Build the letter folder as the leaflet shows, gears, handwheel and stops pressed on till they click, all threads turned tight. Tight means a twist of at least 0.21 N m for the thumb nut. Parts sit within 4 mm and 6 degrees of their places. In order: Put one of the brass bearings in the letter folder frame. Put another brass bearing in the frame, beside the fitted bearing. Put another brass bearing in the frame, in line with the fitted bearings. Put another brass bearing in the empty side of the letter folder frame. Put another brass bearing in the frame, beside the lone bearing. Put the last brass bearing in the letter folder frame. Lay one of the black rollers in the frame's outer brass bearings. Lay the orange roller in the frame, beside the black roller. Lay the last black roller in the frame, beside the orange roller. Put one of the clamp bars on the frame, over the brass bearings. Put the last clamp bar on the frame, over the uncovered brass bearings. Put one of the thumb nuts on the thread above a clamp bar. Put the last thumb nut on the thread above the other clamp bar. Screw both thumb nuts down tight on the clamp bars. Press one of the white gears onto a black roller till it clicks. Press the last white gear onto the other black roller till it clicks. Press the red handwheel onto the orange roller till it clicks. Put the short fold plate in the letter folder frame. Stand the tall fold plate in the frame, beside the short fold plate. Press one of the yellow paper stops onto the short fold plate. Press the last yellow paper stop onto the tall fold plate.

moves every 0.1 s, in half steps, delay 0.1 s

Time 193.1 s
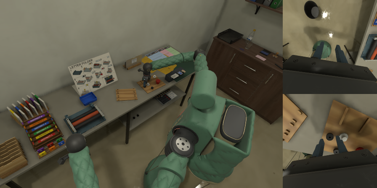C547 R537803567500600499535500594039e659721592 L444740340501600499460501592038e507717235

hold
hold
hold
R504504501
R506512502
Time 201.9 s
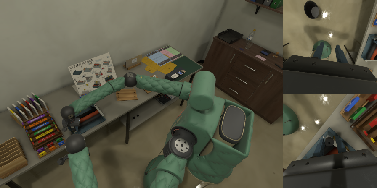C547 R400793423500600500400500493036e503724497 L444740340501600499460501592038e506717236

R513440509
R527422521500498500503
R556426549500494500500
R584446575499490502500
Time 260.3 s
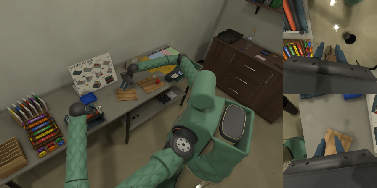C547 R487784533464590474433494574029e626733594 L434741387501600499547499412036e469708267

R591506587523496477500e551480504
R587502585523496477500e545482502
R587502585523498477500e548480501
R587502585520498478500e544482499
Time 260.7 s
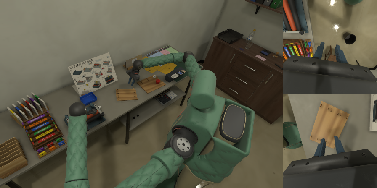C547 R507786553481598490430493571029e639728594 L434741387500600499547499412036e469708267

R587500585520498478500e543482498
R589502586521498476500
R587500585523498477500
R586500586522498479500
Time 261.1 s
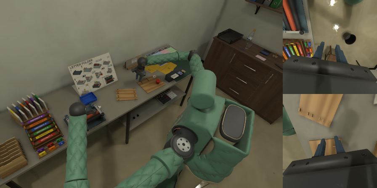C547 R523786568495600503428494569029e651725593 L435741387500600499547499412036e469708267

R587500585520496478500
R587500585521496476500
R586498584521498476500
R587500585521498476500
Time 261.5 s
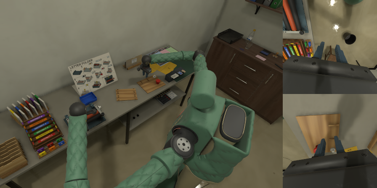C547 R541787586510598518426496567029e662723591 L435741387500600499547499412036e469708267

R586502584520498478500e532492493
R584512582520498478500
R579524576519498479500
R563546560517498483500
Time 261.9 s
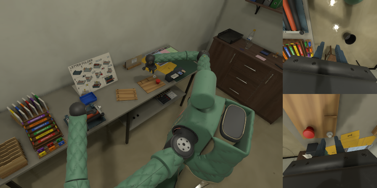C547 R558789603525592531424499565029e671722589 L435741387500600499547499412036e468708267

R547562545514498487500
R524556521507500493500
R510538507
R501516498
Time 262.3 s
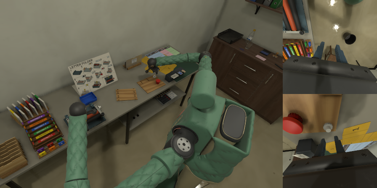C547 R566801612532587538424500565029e672725588 L435741387500600499547499412036e468708267

hold
hold
R501496498
hold
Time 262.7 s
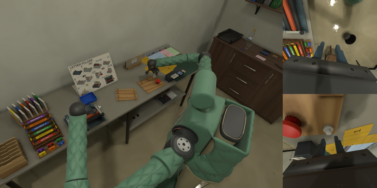C547 R567802612532587538424500565029e672725588 L435741387500600499547499412036e468708267

hold
R499496497
R499496497
R499496497
hold
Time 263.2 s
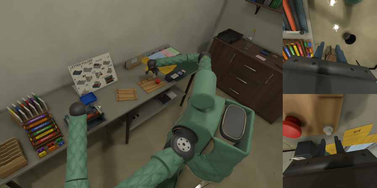C547 R566802612532587538424500565029e672725589 L435741387500600499547499412036e468708267

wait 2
R501504498
R499512497
R499522497501498498500
R501528498
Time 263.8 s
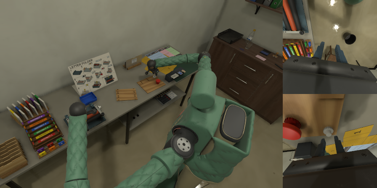C547 R566804611532587538424500565029e671726589 L435741387500600499547499412036e468708267

R501526498
R501516498
R501506498
hold
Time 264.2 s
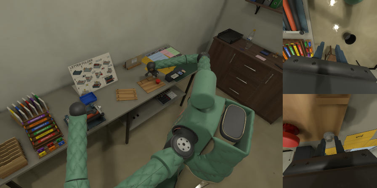C547 R566809611533586538423500564029e670727589 L435741387500600499547499412036e468708267

hold
R499496497500500500471
hold
R501498498
hold
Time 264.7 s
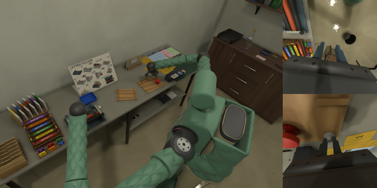C547 R566809611533586538423500564016e670727589 L435741387500600499547499412036e468708267

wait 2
R501484498
R501470496499500502500
R492444487498500503500
R480428472495502507500
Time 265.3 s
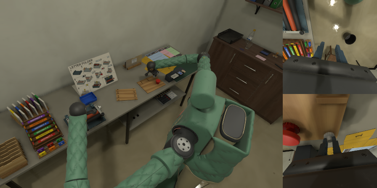C547 R566805611532587538423500564016e671726589 L435741387500600499547499412036e468708267

R460430448489502512500e478486507
R443446427486502517500e469486510
R430468415482502522500e456496511
R428484411480502522500
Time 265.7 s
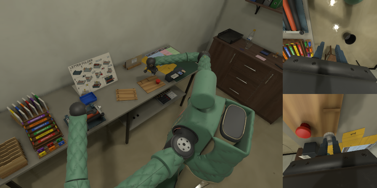C547 R557793600524592531424498565016e668723590 L435741387500600499547499412036e468709267

R426492407480502522500
R428496407480502522500
R427498406480502522500
R427498408480502522500
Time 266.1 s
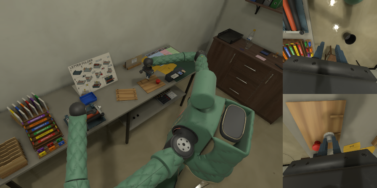C547 R541792581509598517426495567016e659725592 L434741387500600499547499412036e468708267

R426496407479502524500e445506509
R426496407479502524500
R426494407479504524500
R427496406478502521500
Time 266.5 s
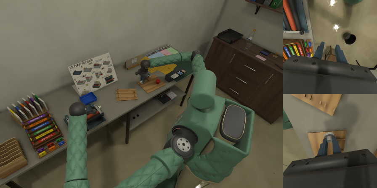C547 R523792559491600501428493569016e649727593 L435741387500600499547499412036e468708267

R427496408478502521500
R426496410478502521500
R424494409479502524500e438522501
R426492407479502524500e437518500
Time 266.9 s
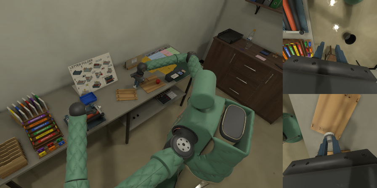C547 R507791541477596486430493571016e638731594 L434741387500600499547499412036e469708267

R427492408480502522500
R429494410478502521500
R428494411478502521500
R426492410477502523500
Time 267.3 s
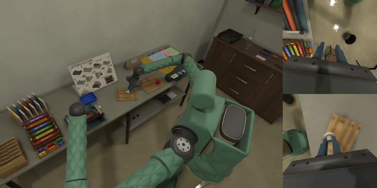C547 R492790522462588472432494573016e626736593 L434741387500600499547499412036e469708267

R427492408477502523500e429538487
R426492407477502523500e427536486
R426490410480502522500e425542482
R429490410480502522500e427548479
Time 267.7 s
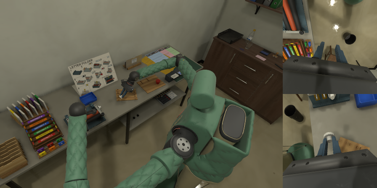C547 R478789505451578461434496575016e612744590 L434741387500600499547499412036e469708267

R430492411478502521500
R429496412478502521500
R430506415478502521500
R433520417478502521500
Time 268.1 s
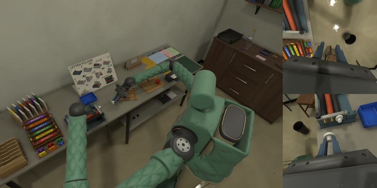C547 R463788487440563451435498576016e598755585 L434741386500600499547499412036e469708267

R449544433483502517500e450572460
R466558455489502512500e465560466
R483552476493500507500
R494538491
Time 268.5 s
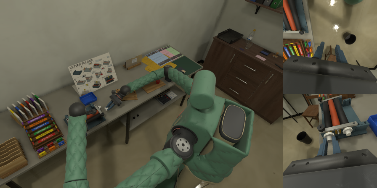C547 R453799474434551445436500577016e591767578 L434742387501600499547499411036e468708267

R500516500
hold
R504500501
hold
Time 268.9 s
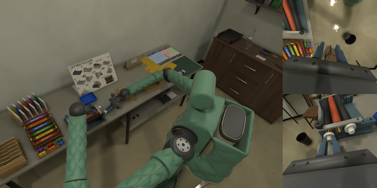C547 R452801474434550445436500577016e591769578 L434741386500600499547499412036e469708267

hold
R503496499
R504496501
hold
R504496501
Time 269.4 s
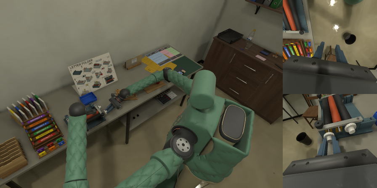C547 R453801474434550445436500577016e592769578 L434741387501600499547499412036e468708267

hold
hold
hold
R498498496500502500500
R493498493499502502500
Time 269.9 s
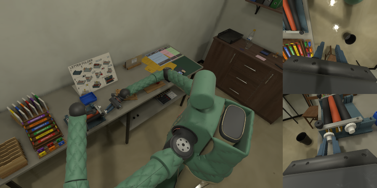C547 R452801474433550445436500577016e591769578 L434741387500600499547499412036e469708267

R490498490499502502500
R490498490
hold
hold
